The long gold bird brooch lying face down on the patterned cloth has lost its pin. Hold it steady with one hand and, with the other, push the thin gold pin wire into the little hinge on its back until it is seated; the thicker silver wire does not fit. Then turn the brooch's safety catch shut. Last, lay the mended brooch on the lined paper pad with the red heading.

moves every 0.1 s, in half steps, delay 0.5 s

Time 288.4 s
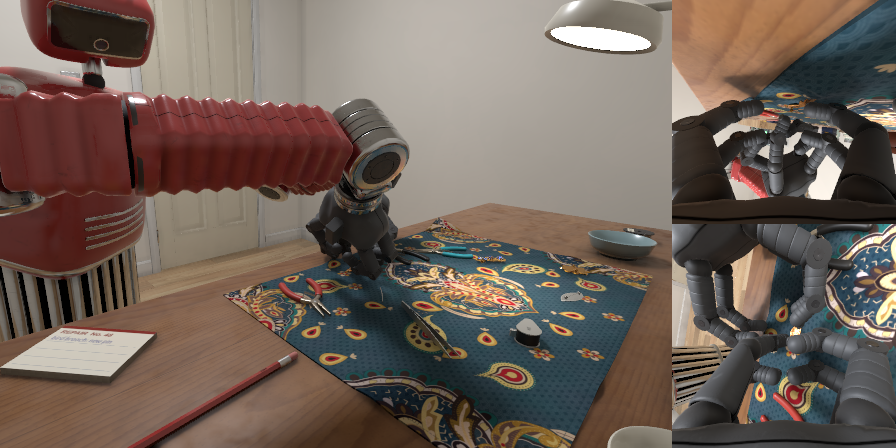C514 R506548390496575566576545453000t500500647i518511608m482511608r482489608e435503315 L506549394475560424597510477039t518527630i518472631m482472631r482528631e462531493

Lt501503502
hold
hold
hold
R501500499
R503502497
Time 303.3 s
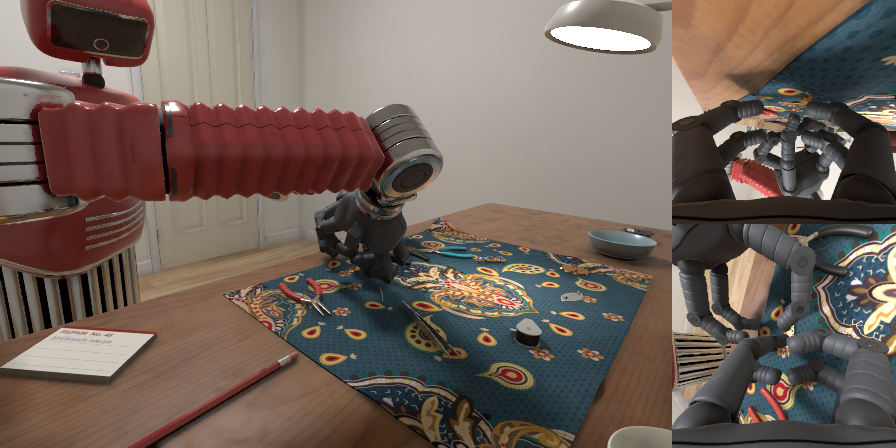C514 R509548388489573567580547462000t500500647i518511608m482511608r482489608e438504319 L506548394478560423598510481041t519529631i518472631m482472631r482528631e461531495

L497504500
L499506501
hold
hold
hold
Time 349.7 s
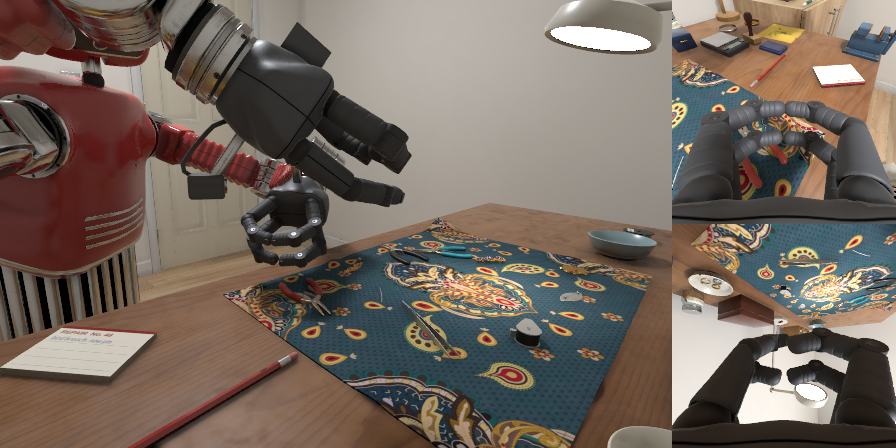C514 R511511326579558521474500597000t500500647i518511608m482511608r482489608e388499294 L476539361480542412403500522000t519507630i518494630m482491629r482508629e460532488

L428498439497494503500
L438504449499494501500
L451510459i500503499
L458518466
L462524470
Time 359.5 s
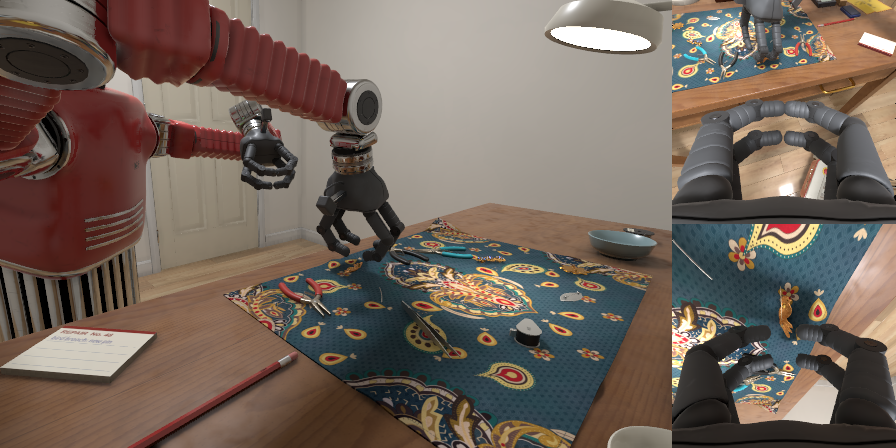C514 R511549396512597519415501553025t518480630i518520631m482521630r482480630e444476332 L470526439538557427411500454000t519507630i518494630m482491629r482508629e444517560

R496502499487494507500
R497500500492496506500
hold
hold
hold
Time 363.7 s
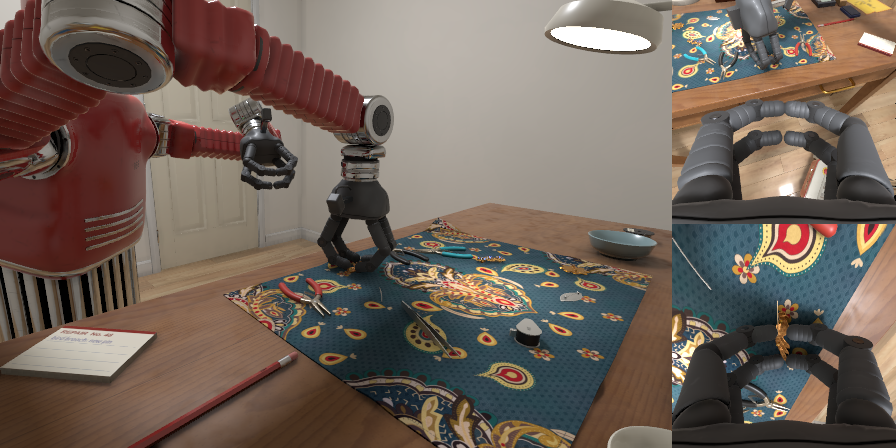C514 R510554395500600500411500546008t519486631i518511630m482509630r482491630e450476342 L470526439538557427411500454000t519507630i518494630m482491629r482508629e444517560

R499480501
R500486500
hold
R497496500
hold
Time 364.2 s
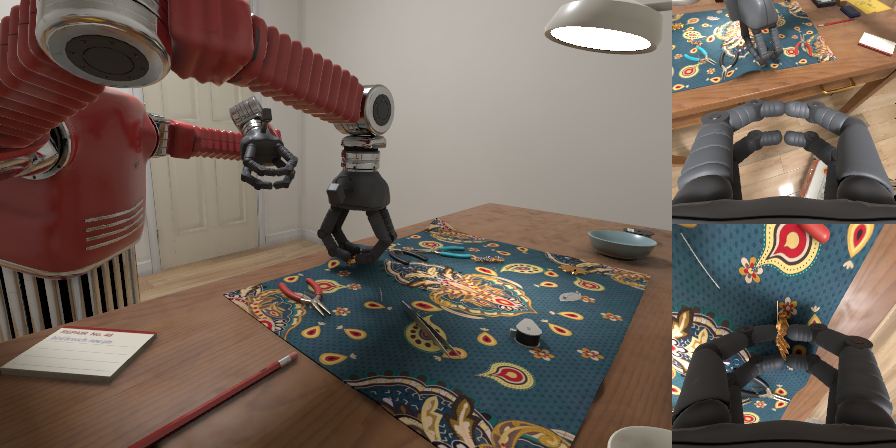C514 R509551395500600500411500546008t519486631i518510630m482509630r482491630e449475342 L470526439538557427411500454000t519507630i518494630m482491629r482508629e444517560

hold
hold
hold
hold
hold
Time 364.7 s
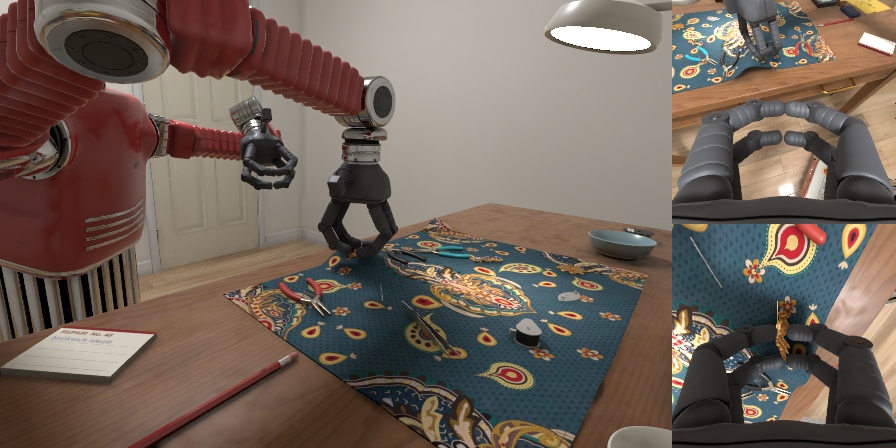C514 R510548395500600500411500546008t519486631i518510630m482509630r482491630e449474342 L470526439538557427411500454000t519507630i518494630m482491629r482508629e444517560

hold
Lt500498499
hold
hold
hold
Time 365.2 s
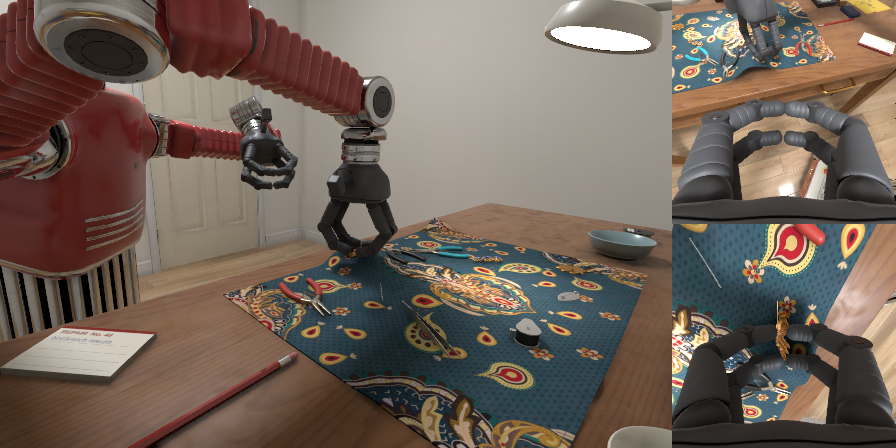C514 R510548395500600500411500546008t519486631i518510630m482509630r482491630e449474342 L470526439538557427411500454000t519507630i518494630m482491629r482508629e444517560

R499504499
R499510499
R497516500
R499516501e501502501
R499516501
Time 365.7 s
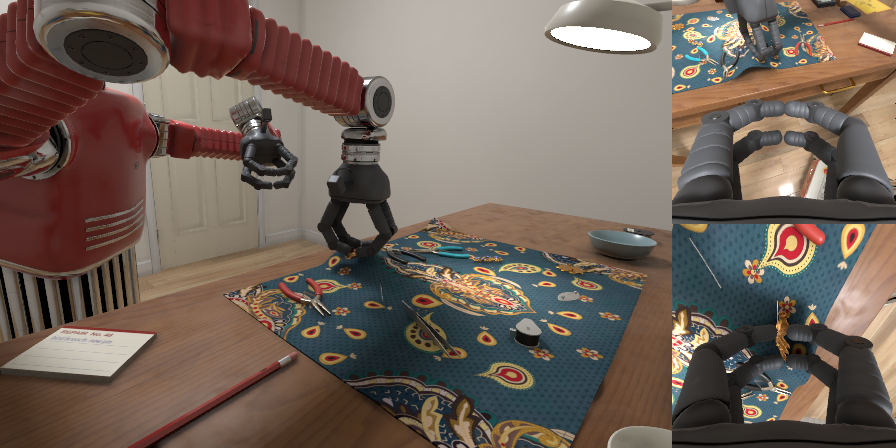C514 R510548395500600500411500546008t519486631i518510630m482509630r482491630e449474342 L470526439538557427411500454000t519507630i518494630m482491629r482508629e444517560

R499512501
R499510499 Lt500499499
R500504500r500505498
Rt500502498i500497498m500499498r500501498
R497498500t500498500i500503500m500505500r500495500
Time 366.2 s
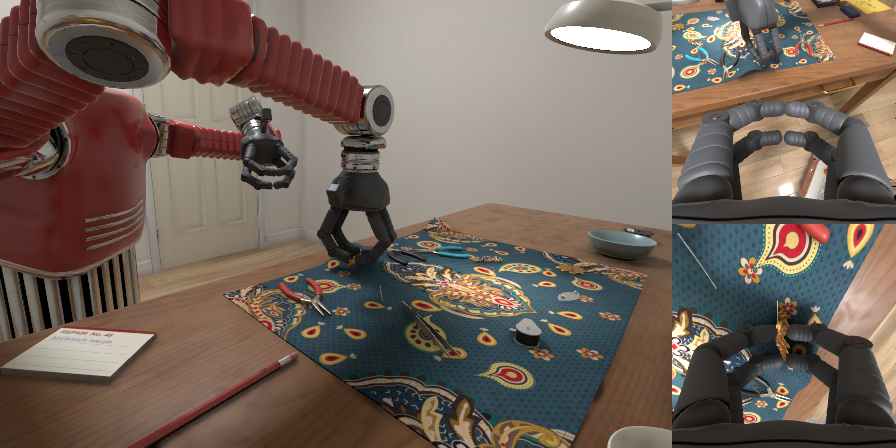C514 R509552395500600500411500546008t519486631i518511630m482509630r482491630e449475342 L470526439538557427411500454000t519507630i518494630m482491629r482508629e444516560

Rt500495500i500508500m500509501r500490500
Rt500495501m500509502
Rt500497500r500494501
Rm500502500
hold
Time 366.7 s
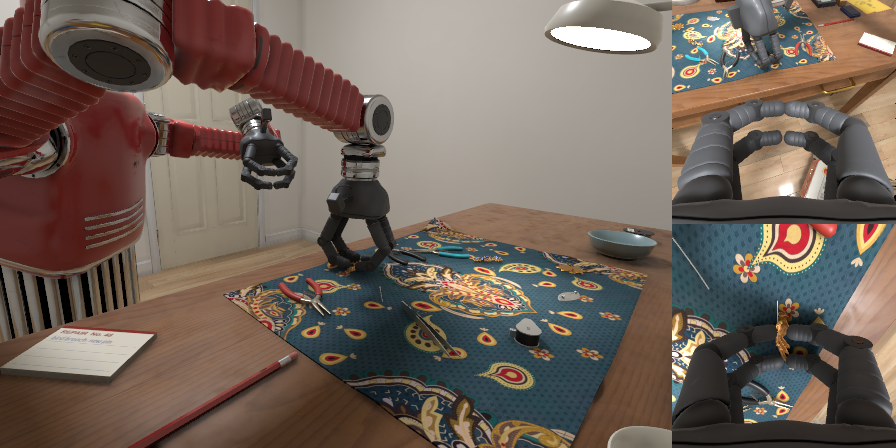C514 R510555395500600500411500546008t519486631i518511630m482509629r482492630e450476342 L470526439538557427411500454000t519507630i518494630m482491629r482508629e444516560

hold
hold
hold
R500496500501500499500
R500496500503500497500
R497496500504500496500
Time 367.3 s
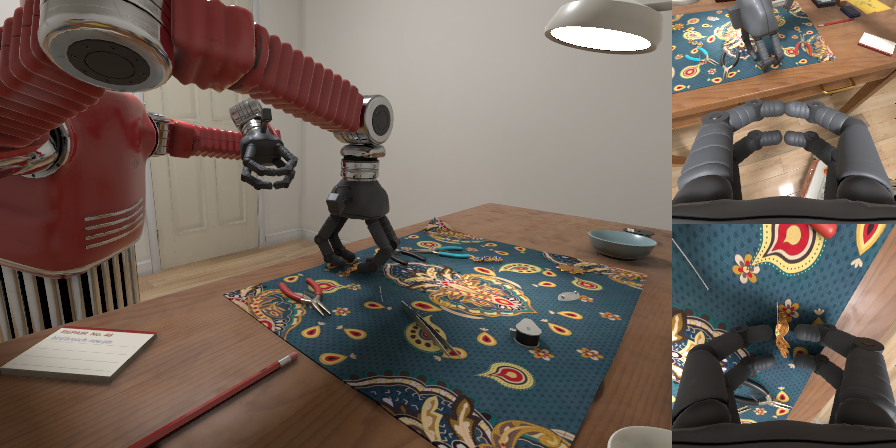C514 R509555395500600500411500546021t519482631i518518631m482518630r482482631e450476342 L470526439538557427411500454000t519507630i518494630m482491629r482508629e444516560

R497494500506500497500
R499494499506500497500
R499496499506500497500
R497496500506500497500
R497494500506500497500
R500494500506500497500
R500494500
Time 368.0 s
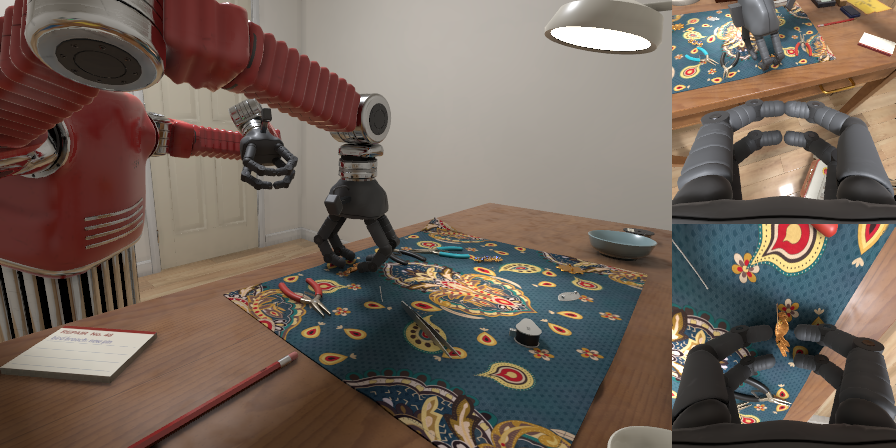C514 R510554395502600504411500546021t519482631i518518631m482518630r482482631e448476339 L470526439538557427411500454000t519507630i518494630m482491629r482508629e444516560

R497496500504500499500 Lt500498499
R497496500506500497500
hold
hold
hold
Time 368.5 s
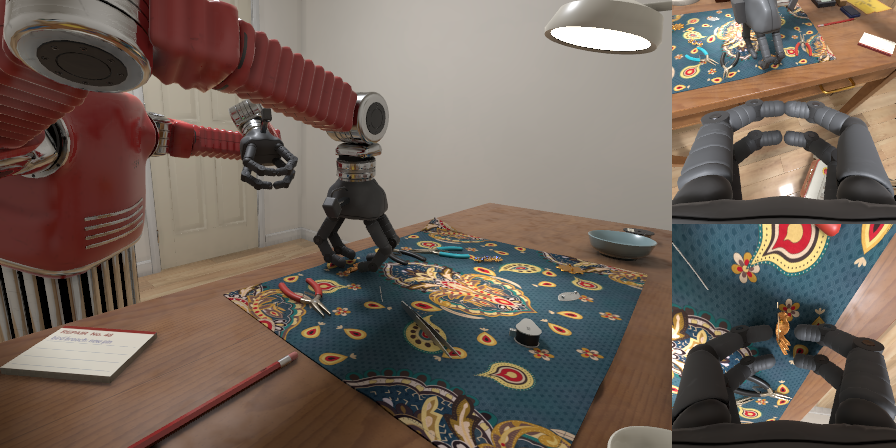C514 R510554395505600508411500546021t519482631i518518631m482518630r482482631e447477337 L470526439538557427411500454000t519507630i518494630m482491629r482508629e444516560

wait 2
R499498499
hold
R499500499
Rt500503500i500498500m500498500r500502500
Rt500506500i500495500m500495500r500505500
hold
Rt500504500i500495500m500495500r500505500
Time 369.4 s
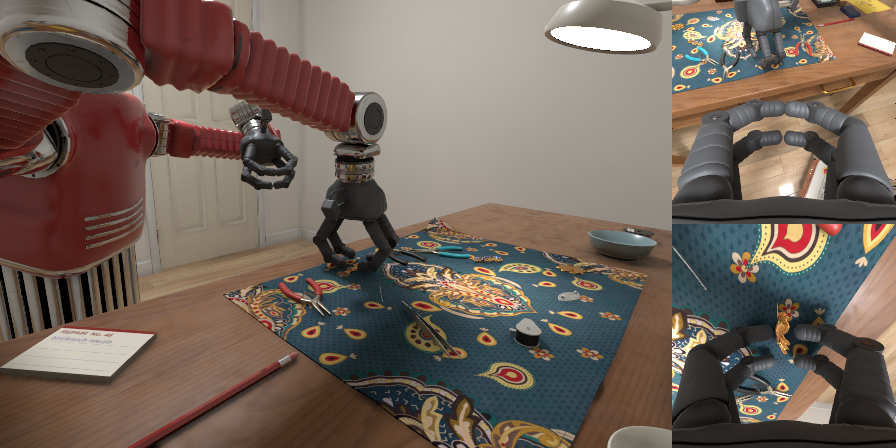C514 R510554395506599511411500546021t519482631i518518631m482518630r482482631e446477335 L470526439538557427411500454000t519507630i518494630m482491629r482508629e444516560

R500498500t500503500i500495500m500495500r500505500
Rt500503500i500495500m500495500r500505500
Rt500498500i500499500m500495500r500505500
Ri500500499m500495500r500505500
Rm500495500r500505500
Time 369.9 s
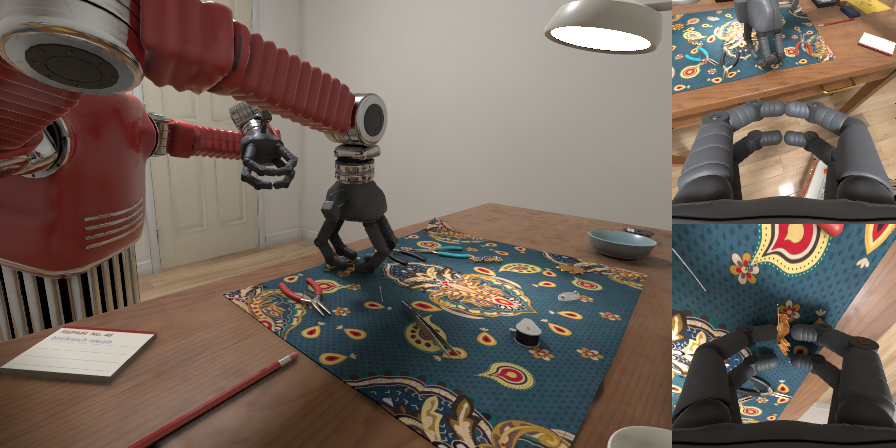C514 R510554395506599511411500546011t519487631i518514631m482514631r482486631e446477335 L470526439538557427411500454000t519507630i518494630m482491629r482508629e444516560

Rt500503498i500496498m500498498r500502498
Rt500506498i500493498m500496497r500504497
hold
Lt500499499
hold
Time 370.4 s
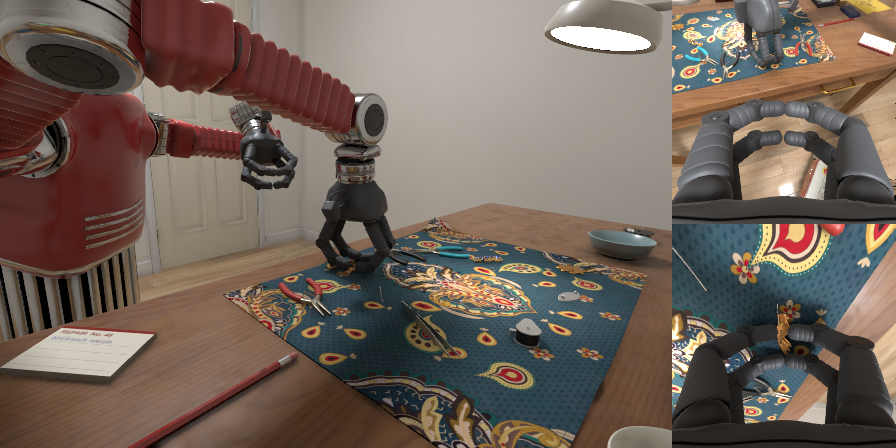C514 R510554395506599511411500546009t519486631i518512630m482507631r482493631e446477335 L470526439538557427411500454000t519507630i518494630m482491629r482508629e444516560

hold
R497494500
R497492500
R499488499
R500484500
R500482500
R499484501
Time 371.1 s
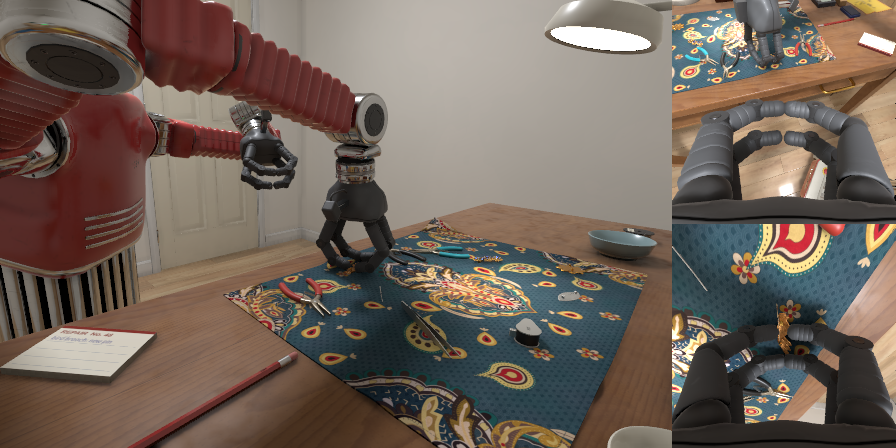C514 R510554395506599511411500546008t519488631i518511631m482506630r482494630e446477335 L470526439538557427411500454000t519507630i518494630m482491629r482508629e444516560

R497488500
hold
hold
hold
hold
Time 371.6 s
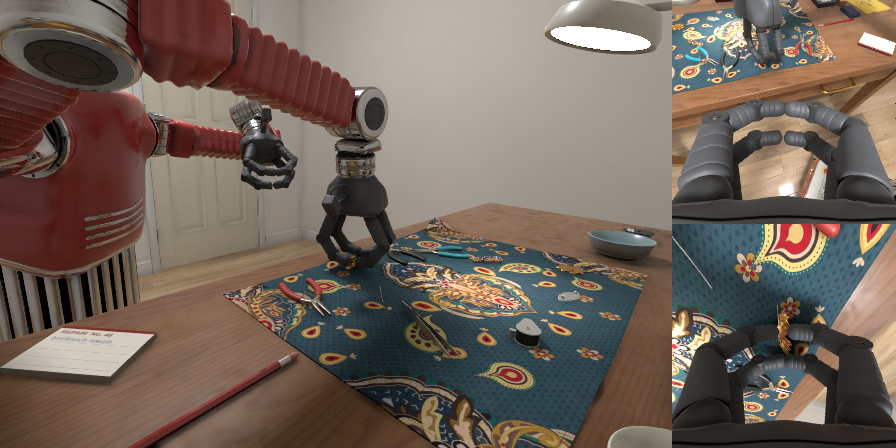C514 R510552395506599511411500546008t519488631i518511631m482506630r482494630e446477335 L470526439538557427411500454000t519507630i518494630m482491629r482508629e444516560

R500502500
R500508500
R497512500
R497510500
R497506500
R500504500t500503498i500495497m500497498r500503498
Rt500501499i500498499m500499499r500501499
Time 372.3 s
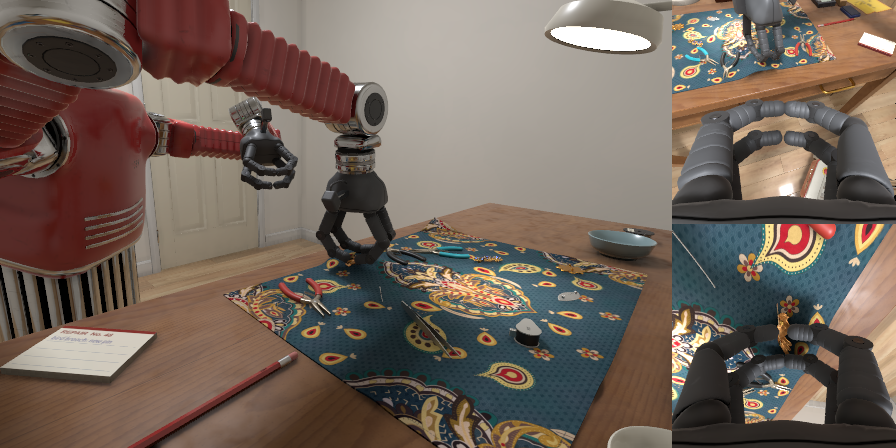C514 R510551395506599511411500546008t519488631i518511631m482506630r482494630e446476335 L470526439538557427411500454000t519507630i518494630m482491629r482508629e444516560

Rt500499500i500501500m500501500r500499500
R497498500
Rt500499500i500502500m500501500r500499500
Rt500498500m500501500r500499500
Rt500496500i500504500m500503500r500497500
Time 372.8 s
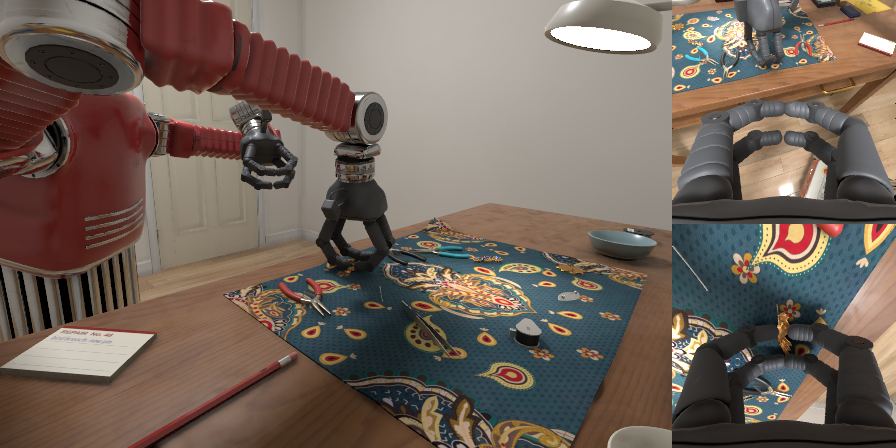C514 R510554395506599511411500546008t519488631i518511631m482506630r482494630e446478335 L470526439538557427411500454000t519507630i518494630m482491629r482508629e444516560

Rt500494500i500506500m500509500r500491500
Rt500494499i500507499m500511500r500489500
Rt500497500i500504500
Ri500502500
Lt500498499
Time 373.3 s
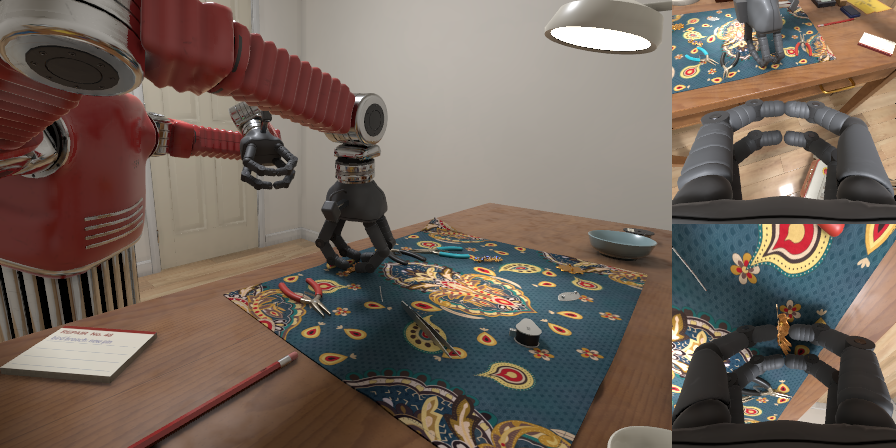C514 R510554395506599511411500546011t519486631i518513631m482508630r482492630e446478335 L470526439538557427411500454000t519507630i518494630m482491629r482508629e444516560

hold
hold
Li500503499
R499488499
R499478499
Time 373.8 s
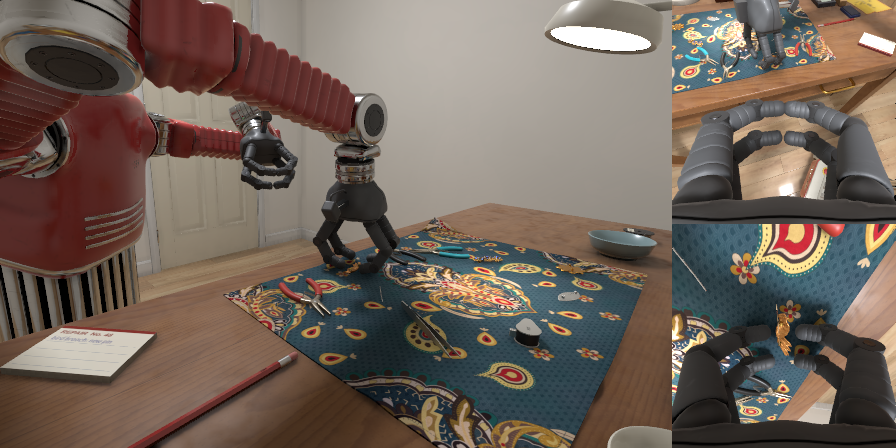C514 R510554395506599511411500546024t519480631i518520631m482519630r482481630e446478335 L470526439538557427411500454000t519507630i518494630m482491629r482508629e444516560

R496476496494500503500
R493482490489502506500
R492490486484502507500
R490496482484502507500
R489498483484502507500
R489498483484502510500 Li500502498
R489498483484502510500
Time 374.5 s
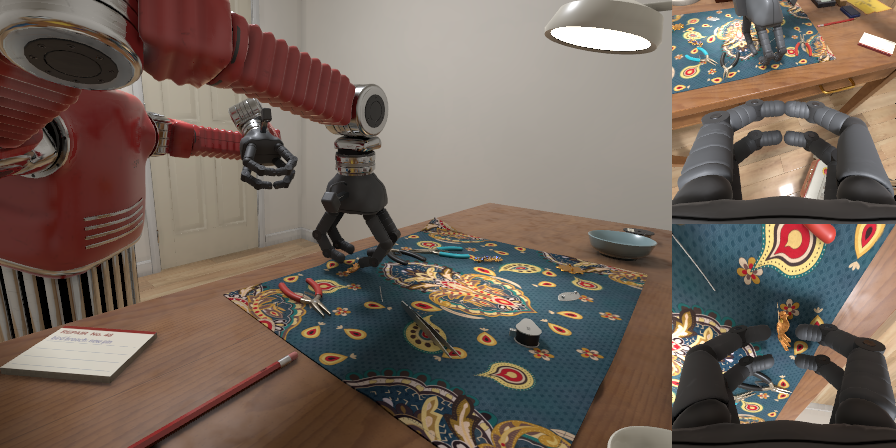C514 R509551394504600507411500546024t519480631i518520631m482519630r482481630e446476336 L470526439538557427411500454000t519507630i518494630m482491629r482508629e444516560

R490500484484502507500
R493502487489502506500e507492518 Li500502499
R496504493
R497504497497500500500
hold
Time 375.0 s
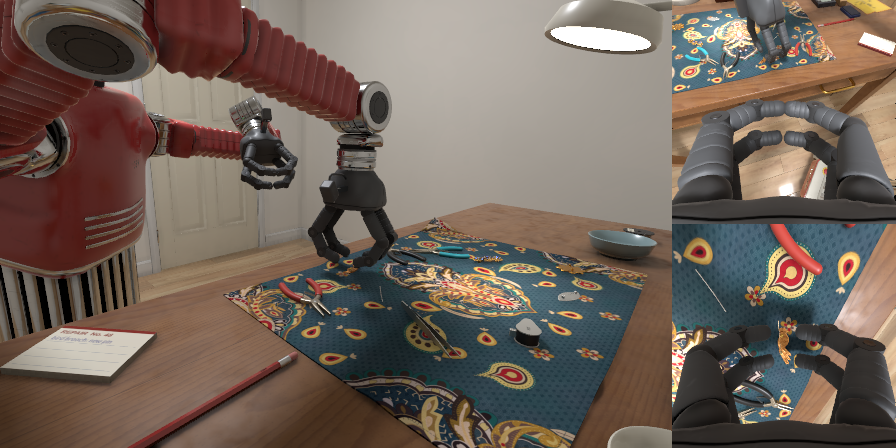C514 R506551389496600493412500548024t519480631i518520631m482519630r482481630e448474340 L470526439538557427411500454000t519507630i518494630m482491629r482508629e444516560

Lt500499500
hold
hold
R497502500
R497504500
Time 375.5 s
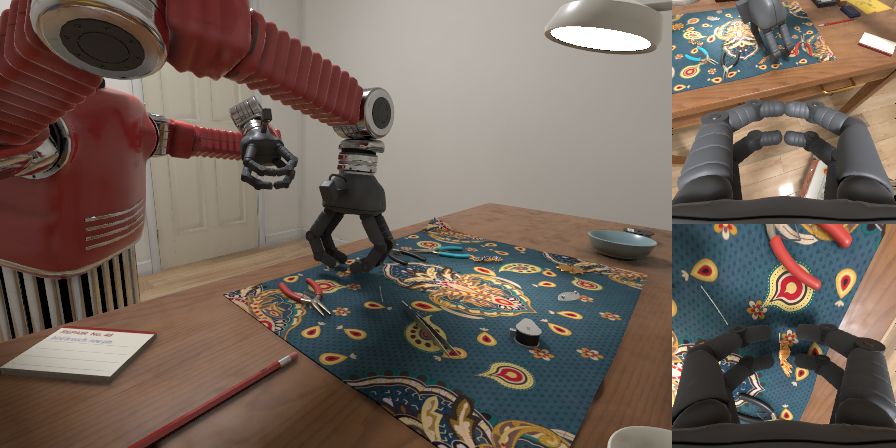C514 R505552387494599488413501548024t519480631i518520631m482519630r482481630e448473342 L470526439538557427411500454000t519507630i518494630m482491629r482508629e444516560

R499506499
R499504499
R497504500
hold
hold
Rt500504500i500498500m500499501r500501501
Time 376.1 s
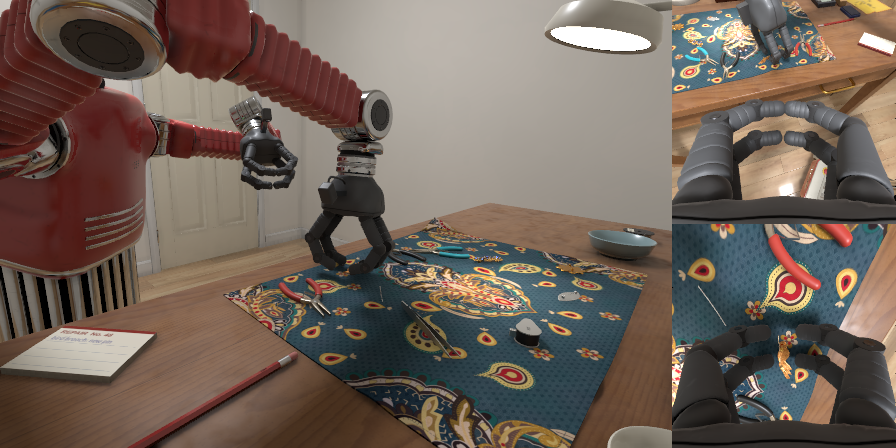C514 R505553387494599488413501548024t519480631i518520631m482519630r482481630e449473342 L470526439538557427411500454000t519507630i518494630m482491629r482508629e444516560

Rt500507500i500495500m500496501r500505501
Rm500495500r500505500
Ri500495500m500495500r500506500
Rt500503500i500495500m500495500r500506500
Ri500495500m500495500r500505500
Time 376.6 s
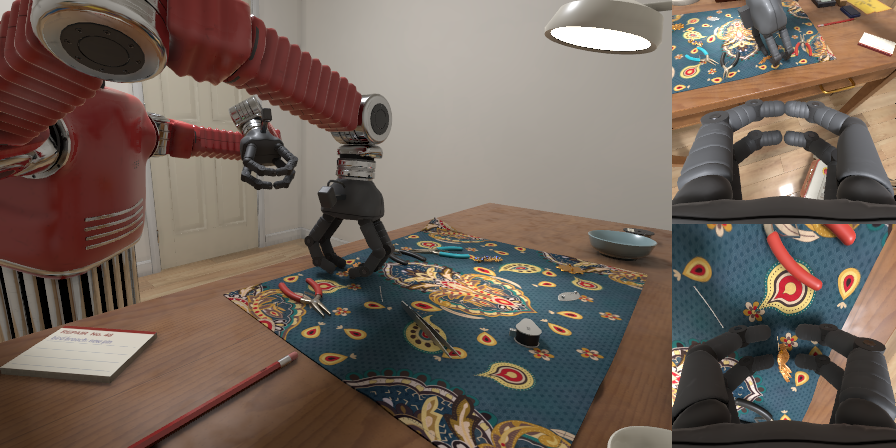C514 R505554387494599488413501548023t519481631i518519631m482519630r482481630e449473342 L470526439538557427411500454000t519507630i518494630m482491629r482508629e444516560

Rt500503500i500495500m500495500r500505500 Lt500498499
Rt500504499i500495499m500500499r500501499 Li500503499
Rt500504499i500494499m500500499r500500499
Rt500504500i500495500
Rt500504500
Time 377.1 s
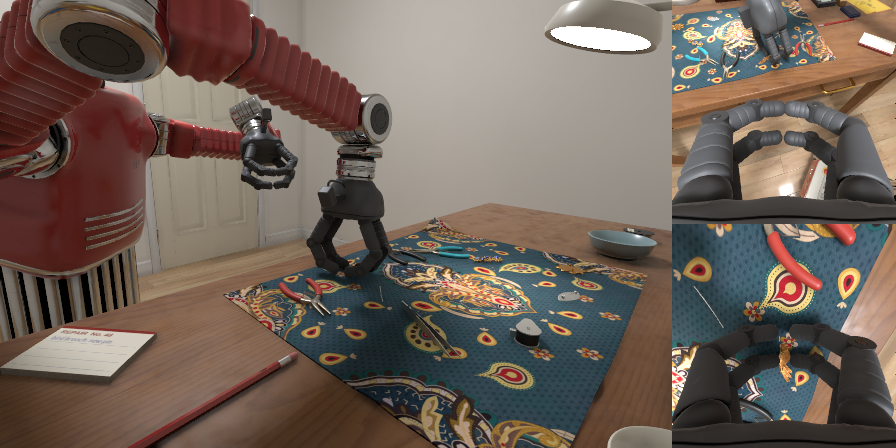C514 R505554387494599488413501548009t519488631i518513631m482513631r482488631e449473342 L470526439538557427411500454000t519507630i518494630m482491629r482508629e444516560

Rt500499500i500499500m500499500r500501500
Rt500500498i500497497m500497498r500504498
Ri500497497 Lt500499499
Rt500503498i500495497m500494498r500506498
Rt500502499i500497499m500496499r500505498
hold
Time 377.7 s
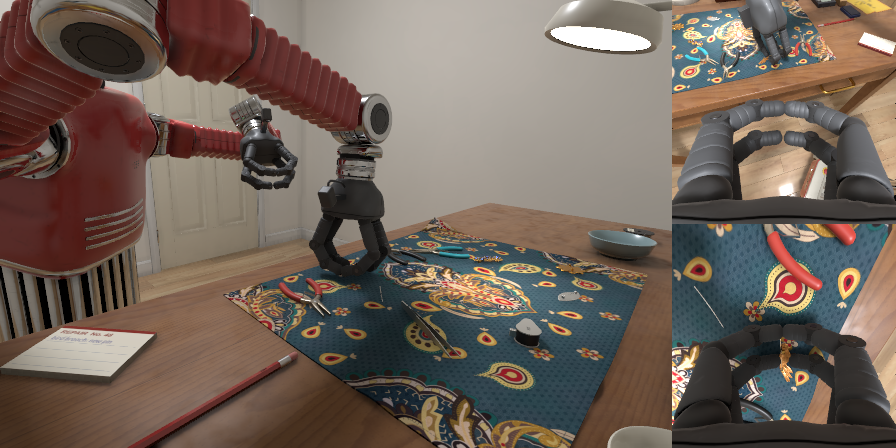C514 R505554387494599488413501548000t519493631i518506631m482513631r482488631e449473342 L470526439538557427411500454000t519507630i518494630m482491629r482508629e444516560

R499496499
R499492499
R500486500
R499482501r500504498 Li500502498
R499482501
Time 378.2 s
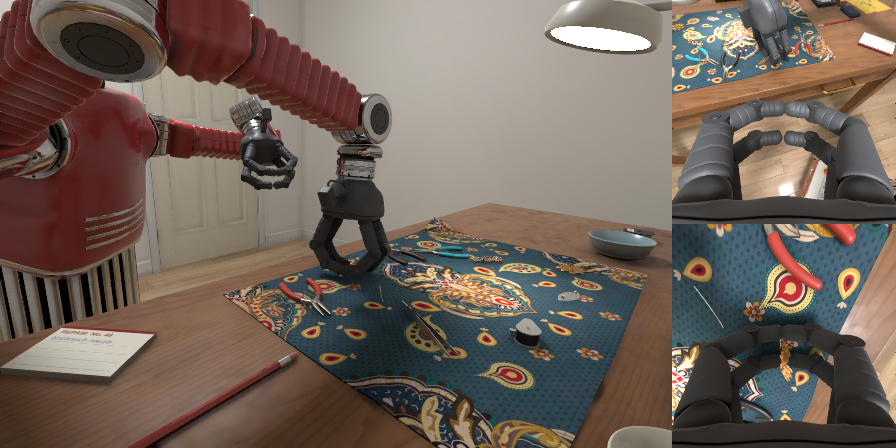C514 R505554387494599488413501548000t519492630i518505630m482513631r482489631e449473342 L470526439538557427411500454000t519507630i518494630m482491629r482508629e444516560

R497482500
R499486499 Li500502499
hold
R499496501
hold
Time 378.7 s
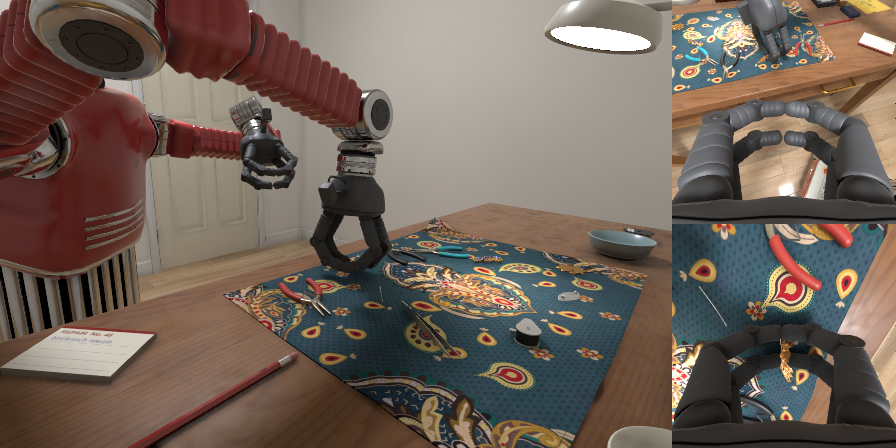C514 R505552387494599488413501548000t519492630i518505630m482513631r482489631e448472342 L470526439538557427411500454000t519507630i518494630m482491629r482508629e444516560

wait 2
L508500494500502500500
L523502486500508500500
Ri500498499 L542506472500518500500
L561510459500526500500
L579514449500530500500
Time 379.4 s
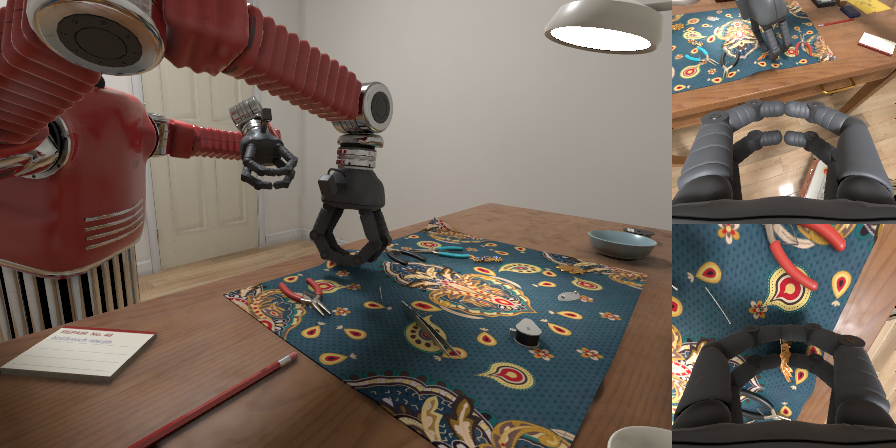C514 R505550387494599488413501549000t519492630i518505630m482513631r482489631e448472342 L470526439538557427411500454000t519507630i518494630m482491629r482508629e444516560

L589516442500534500500
L591518438499536499500
L589520434499538499500
L576524435501534499500
L562528435501528499500
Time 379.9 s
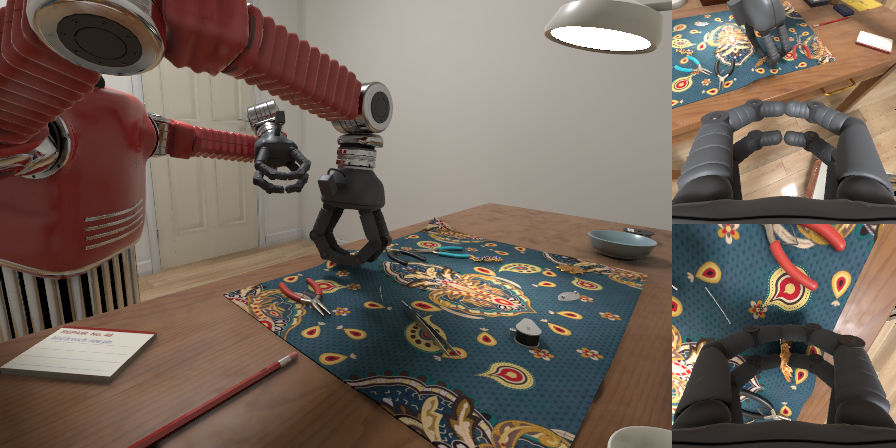C514 R505550387494599488413501549000t519492630i518505630m482513631r482489631e448472342 L480529432526558423405500468000t519507630i518494630m482491629r482508629e450519553

L555532431501528499500
Rt500501500 L552534431503526497500
L541530442503520497500
Rt500501499 L528524455500514497500
L516520470
